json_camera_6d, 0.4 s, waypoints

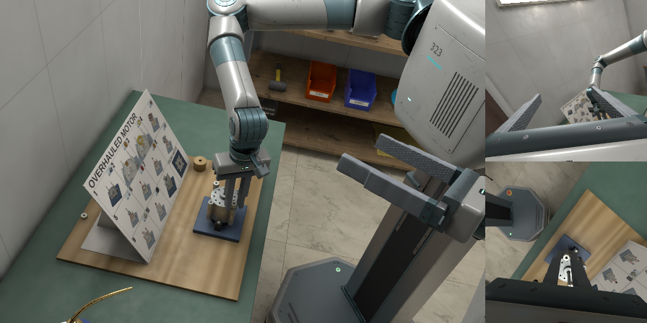R -22 108 1111, -13 72 68, -94 12 -32, 23. L 181 -12 623, -76 -47 45, 60 -24 76, 128. Base. Camera 1783, 13 -72 -68
{"right": {"position": [-0.022, 0.108, 1.111], "rotation": [0.313, 0.680, -0.663, -0.940, 0.123, -0.318], "gripper": 0.023}, "left": {"position": [0.181, -0.012, 0.623], "rotation": [0.246, -0.852, -0.462, 0.602, -0.240, 0.762], "gripper": 0.128}, "base": [0.000, 0.000, 0.000]}

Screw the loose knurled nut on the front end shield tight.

{"right": {"position": [-0.022, 0.107, 1.111], "rotation": [0.979, 0.201, -0.022, -0.152, 0.661, -0.735], "gripper": 0.023}, "left": {"position": [0.181, -0.012, 0.624], "rotation": [0.246, -0.852, -0.462, 0.602, -0.239, 0.762], "gripper": 0.128}, "base": [0.000, 0.000, 0.000]}
